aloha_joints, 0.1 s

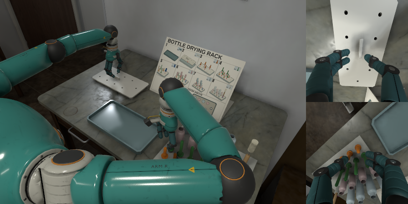R joints 94 86 -60 123 97 -89 5, 430 -261 887, 0 1 -100, 57 82 1, 40, tips 0 -29 146, 12 28 146, -12 28 146. L joints 108 39 -72 28 -91 89 11, 698 266 832, -1 0 -100, 100 -1 -1, 34, tips 0 26 145, 12 -25 147, -12 -25 147. Torso joints 388. Base. Camera -6 -512 1508, 61 44 -66, 60 -80 1
[1.886, 0.687, -1.260, 0.482, -1.593, 1.549, 0.197, 0.27, 0.000, 0.026, 0.145, 0.012, -0.025, 0.147, -0.012, -0.025, 0.147, 1.640, 1.498, -1.045, 2.144, 1.701, -1.554, 0.091, 0.32, 0.000, -0.029, 0.146, 0.012, 0.028, 0.146, -0.012, 0.028, 0.146, 0.388, 0.000, 0.000, 0.000]

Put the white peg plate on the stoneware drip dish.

[1.904, 0.586, -1.224, 0.281, -1.639, 1.547, 0.096, 0.27, 0.000, 0.026, 0.145, 0.012, -0.025, 0.146, -0.012, -0.025, 0.146, 1.632, 1.495, -1.050, 2.142, 1.696, -1.548, 0.091, 0.33, 0.000, -0.030, 0.146, 0.012, 0.029, 0.147, -0.012, 0.029, 0.147, 0.390, 0.000, 0.000, 0.000]
